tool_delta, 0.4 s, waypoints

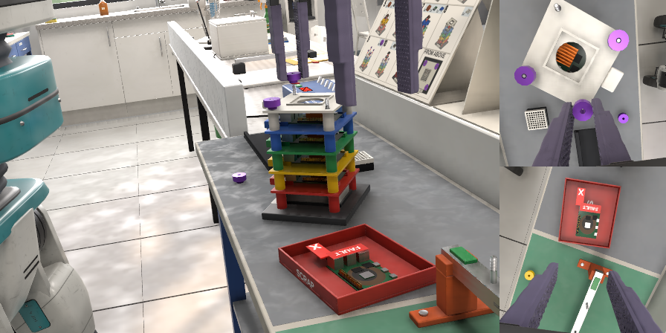R 118 130 631, 0 100 0, 92 0 38, 64. L 52 166 1000, 0 100 0, -98 0 -21, 25. Base. Camera 379, -3 30 95, 99 11 0

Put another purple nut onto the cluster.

R500500500 L501500515500500499475 B500500500
